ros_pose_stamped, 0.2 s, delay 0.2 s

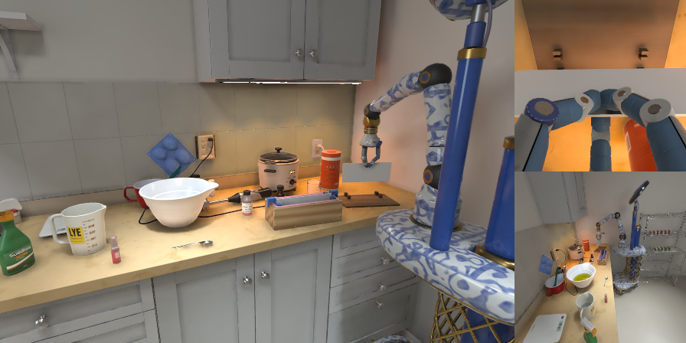R 453 -55 182, 0 -1 -100, 76 66 0, 0, tips 0 -6 146, 6 3 145, -8 6 146. Base. Camera -538 938 497, 89 -38 -25, -39 -92 -1
pose: {position: {x: 0.4529, y: -0.0553, z: 0.1816}, orientation: {x: 0.415, y: 0.910, z: -0.002, w: 0.001}}
gripper: {position: 0.0000}
thumb: {thumb_x: 0.0000, thumb_y: -0.0060, thumb_z: 0.1456}
index: {index_x: 0.0055, index_y: 0.0030, index_z: 0.1455}
middle: {middle_x: -0.0084, middle_y: 0.0055, middle_z: 0.1456}
base: {forward: 0.0000, left: 0.0000, turn_left: 0.000}

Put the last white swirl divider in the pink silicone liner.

pose: {position: {x: 0.4451, y: -0.0055, z: 0.2351}, orientation: {x: 0.401, y: 0.916, z: 0.007, w: 0.009}}
gripper: {position: 0.0191}
thumb: {thumb_x: 0.0000, thumb_y: 0.0129, thumb_z: 0.1331}
index: {index_x: -0.0184, index_y: -0.0103, index_z: 0.1259}
middle: {middle_x: 0.0156, middle_y: -0.0095, middle_z: 0.1276}
base: {forward: 0.0001, left: 0.0000, turn_left: 0.000}
